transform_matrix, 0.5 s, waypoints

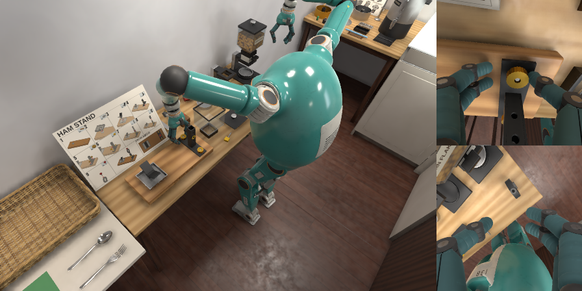R 278 -297 321, 1 1 -100, -63 -77 -2, 44, tips 0 -31 145, 12 30 147, -12 30 147. L 323 372 57, -17 -3 -98, 8 -100 1, 45, tips 0 33 146, 12 -30 147, -12 -30 147. Base. Camera -353 883 1059, 40 -47 -79, -73 -69 4
right matrix: 0.772 -0.635 0.014 0.278 -0.635 -0.772 0.009 -0.297 0.005 -0.016 -1.000 0.321; gripper: 0.044; thumb: 0.000 -0.031 0.145; index: 0.012 0.030 0.147; middle: -0.012 0.030 0.147
left matrix: 0.981 0.082 -0.175 0.323 0.079 -0.997 -0.026 0.372 -0.176 0.011 -0.984 0.057; gripper: 0.045; thumb: 0.000 0.033 0.146; index: 0.012 -0.030 0.147; middle: -0.012 -0.030 0.147
base: 0.000 0.000 0.000

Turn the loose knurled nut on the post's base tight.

right matrix: 0.767 -0.642 0.015 0.279 -0.642 -0.767 0.008 -0.297 0.006 -0.016 -1.000 0.321; gripper: 0.043; middle: -0.012 0.029 0.147
left matrix: 0.984 -0.005 -0.176 0.305 -0.007 -1.000 -0.010 0.388 -0.176 0.011 -0.984 0.057; gripper: 0.033; thumb: 0.000 0.029 0.145
